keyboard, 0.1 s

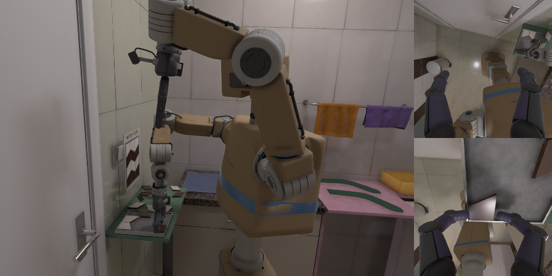R -165 579 917, 0 100 0, 7 0 100, 47, tips 0 -32 130, 0 31 131. L -111 91 608, -15 99 -2, -17 0 99, 126, tips 0 75 146, 0 -74 147. Base. Camera 604, 1 22 98, 100 -4 0

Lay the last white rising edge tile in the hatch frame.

R> r2 w6 e1 x8 thumb 0 5 0 index 0 -6 0
